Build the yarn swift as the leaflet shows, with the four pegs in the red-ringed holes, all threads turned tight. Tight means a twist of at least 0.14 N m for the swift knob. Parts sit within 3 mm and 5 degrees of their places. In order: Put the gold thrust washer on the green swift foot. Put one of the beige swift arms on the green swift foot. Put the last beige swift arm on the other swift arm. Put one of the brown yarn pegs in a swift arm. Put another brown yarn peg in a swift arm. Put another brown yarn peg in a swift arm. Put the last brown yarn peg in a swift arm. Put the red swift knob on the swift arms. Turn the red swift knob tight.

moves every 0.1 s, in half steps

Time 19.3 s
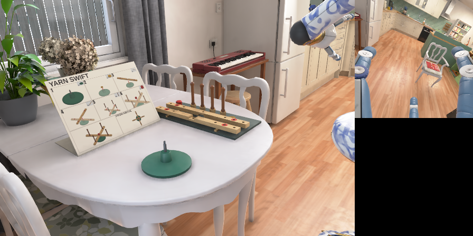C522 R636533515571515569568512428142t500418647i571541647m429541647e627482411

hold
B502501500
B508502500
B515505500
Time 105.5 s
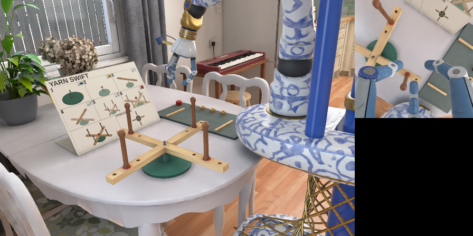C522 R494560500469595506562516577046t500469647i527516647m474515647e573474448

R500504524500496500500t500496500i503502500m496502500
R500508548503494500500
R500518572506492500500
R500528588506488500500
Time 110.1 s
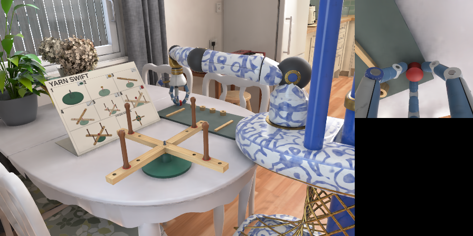C522 R494616601500600500518500598031t500478647i521512647m479512647e518549523

Rt500506500i495497500m505498500
Rt500503498i496497498m503498498
R500502500t500508496i490494495m509494495
R502498501t500512494i484490491m515491492
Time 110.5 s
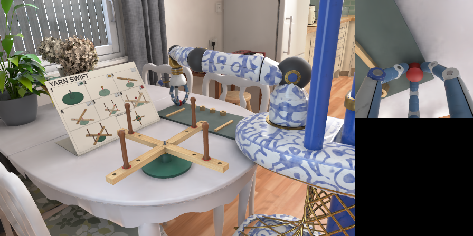C522 R494616600500600500518500598028t500480647i519511647m480511646e518549523

R500480500t500514494i483490491m517490492e500496500
R497462497502498501500t500511495i486491493m514492494e497492495
R488462484508492507500t500509496i488493494m511494495e485474463
R478470465515486513500e474448427
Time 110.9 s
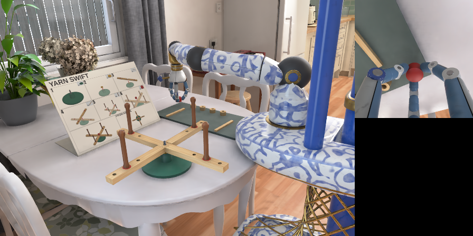C522 R493611600499600501517499599026t500481647i519511647m481511646e516546520

R473476446521482519500t500510496i487493494e472434398
R475480435524480518500t500511495i485492493m513492494e482426391
R477480426522478517500t500512494i484491491m515491492
R478480419521476516500t500513494i483490491m516491492
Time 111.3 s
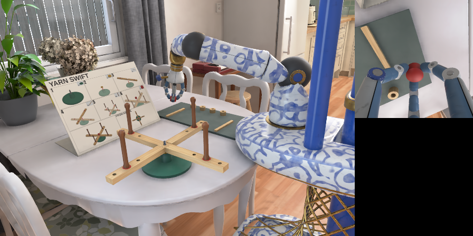C522 R486605586482597517502483599026t500481646i519511647m481511646e513531497

R477480411516474512500t500511495i486491492m514492493
R478478404512472508500t500509496i488492494m512493495
R480478399509472502500t500511495i486492493m514492493
R479478396504472498500t500512495i484491492m515491493
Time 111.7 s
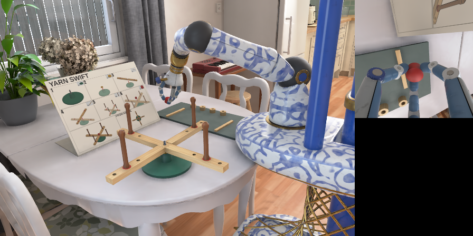C522 R481601566470593522484472595026t500481646i519511646m481511646e515522474

R481480398501470496500t500513494i483490491m516491492
R484482398501470496500
R486482397501470496500e532480427
R486482397501470496500e535484430
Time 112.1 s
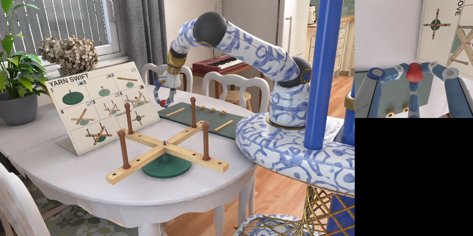C522 R478596543468593518462470588026t500481646i519511646m481511646e522516457

R489484397500470497500e540482434
R491484396500468497500
R492484394500468497500
R493486396500470497500
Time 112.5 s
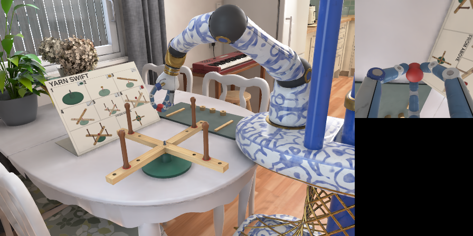C522 R476593522466593512444470577026t500481646i519511646m481511646e533512443

R496488398500470497500
R498490397501470498500e552492447
R499492395500470497500e552496450
R502492395500470494500t500509497i488493495m511494495e551496457
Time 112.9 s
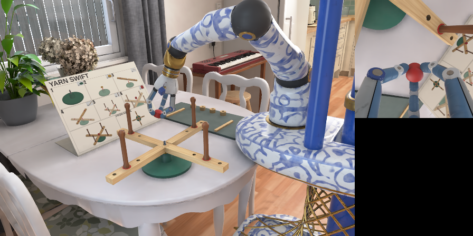C522 R476591499466594505428470563026t500481646i519511646m481511646e544510431

R505494398499470489500t500510496i486492494m513493494
R505496400500470482500t500511495i485491492m514492493
R507500407501472477500t500513494i483490491m516491492
R510502416501476474500
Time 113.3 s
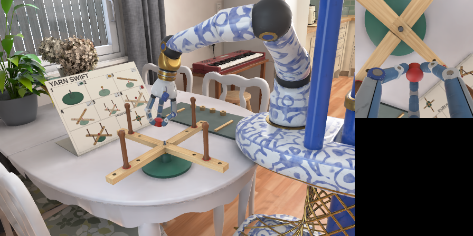C522 R477590476475597499413478544026t500481646i519511647m481511646e553510424

R514504427501478472500i483491491
R515508438503480473500
R513510452503484479500e495520488
R511508467502490483500t500511496i486492493m513492494
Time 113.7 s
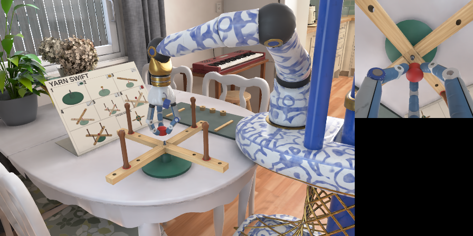C522 R481592460496600500404496528026t500481646i519511646m481511646e553514421

R508504485t500509496i487493494m512493494
R503500497500498497500i488493494m511494495
hold
hold
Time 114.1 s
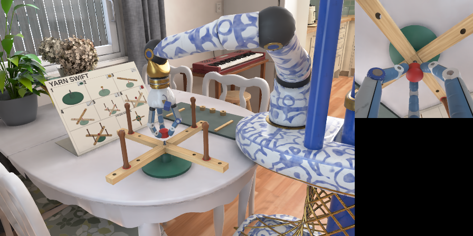C522 R482592458500600501403500526027t500481646i519511647m481511646e553515421

R498512499
R500524497
R498522499
R500516500
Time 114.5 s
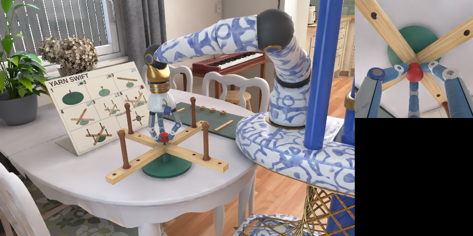C522 R482596457500600500403500526027t500481646i519511647m481511646e552516420

R502512501
R502510501
R500506500
hold
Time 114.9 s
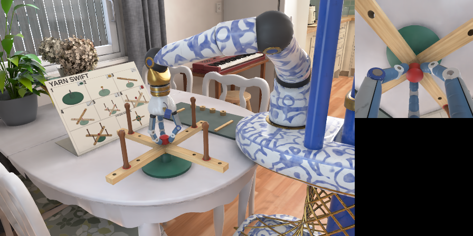C522 R482598458500600500403500526026t500481646i519511646m481511646e552517420

Rt500510496i486492494m513492494
Rt500511495i485492493m515492493
R500502500498504499500t500512495i483491492m516491492
R500502500500522500500
R498502499500546500500i484491492
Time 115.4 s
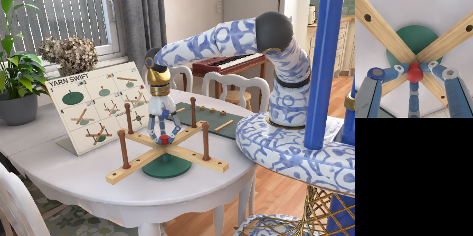C522 R482598458500600500405500533026t500481646i519511646m481511646e552517420

R500502500500572500500m515491493
R500502500501592498500e496534483
R500502500501602498500
R500502500500604500500
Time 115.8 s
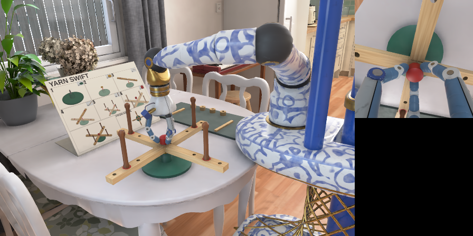C522 R482598457501600500452500588026t500481646i519511646m482511646e551523417

R500502500500604500500
R500502500501604498500e498516493
R502502501501604498500i483493492m513491493e500506497
R502502501501604498500
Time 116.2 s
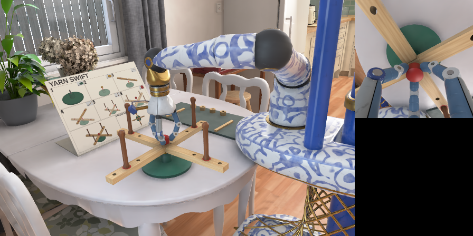C522 R482598457500600500528500596026t500481646i519510646m482511646e550526415

R502502501501604498500e500500500
R502502501501604498500
R504502501501604498500e500500500
R503502500501604498500e503496500
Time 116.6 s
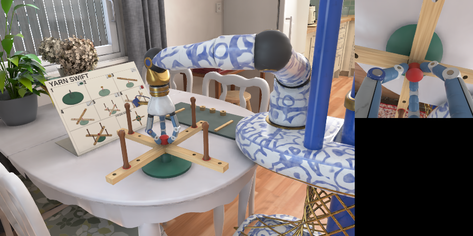C522 R481598457500600500588500548026t500480647i519510646m482511646e550527415

R504502501501604498500
R503502500501604498500
R503502500501604498500
R503502500501598498500
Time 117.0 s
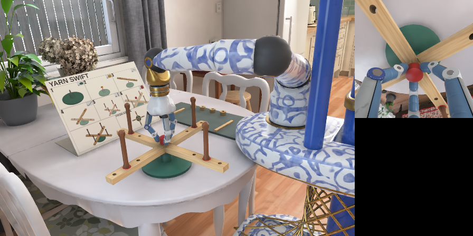C522 R481598458500600500598500482026t500480647i519510646m481510646e550530414

R504502498501560498500
R504502498500522500500
hold
hold
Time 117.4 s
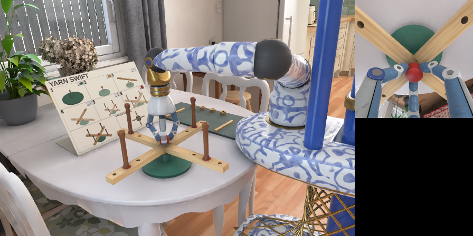C522 R482598458500600500590500456026t500480647i519510646m481510646e550531414

R503502497500498497500t500510496i488496495m510494496
R503502497500494497500t500503499i496498499m504498499
R504502498500492500500t500499500i501500500m499500500
R503502500500488500500t500499500i501501500m499501500
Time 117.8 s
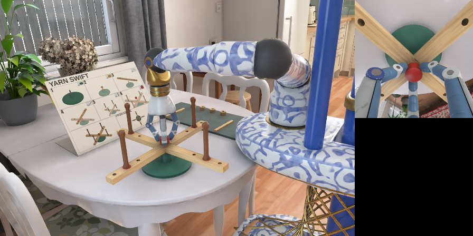C522 R482598458500600500592500460029t500477647i520510646m479509646e550531414

R501502498498472499500t500499500i502501500m499502500
R501500498498454499500t500499500i502502500m499502500e500494503
R501500498500428500500t500495499i504502500m497503500
R500500500499406502500t500495499i503502500
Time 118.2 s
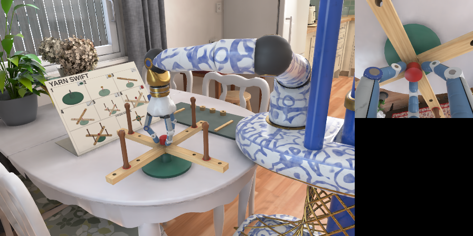C522 R482599457501600500600499503036t500474647i522512646m477512646e550529414

R500498500499398502500m498502500
R500498500499396502500t500499500e502476510
R500500500500396500500t500501500
R500500500500394500500
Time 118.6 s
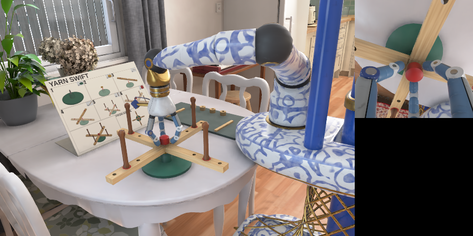C522 R482599457501600500568499573039t500472647i524513646m476513646e551524417

R499498502499396502500
R499498502499396502500
R500500500498396499500
R500500500498394499500
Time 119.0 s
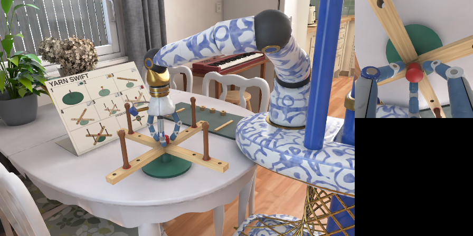C522 R482599458501600500495500600039t500473646i524513646m476514646e551516421

R500500500499396502500
R502498501499396502500e503472518
R502498501499396502500
R500500500499396502500
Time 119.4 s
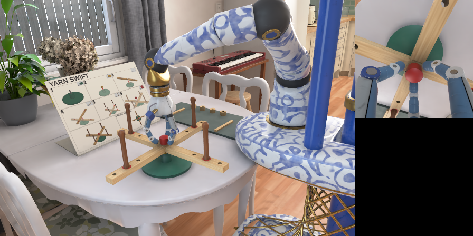C522 R482599458500600500425500566039t500473646i524513646m476514646e552509425

R499500502500396500500
R500498500500396500500
R500498500498394499500
R500498500498396499500
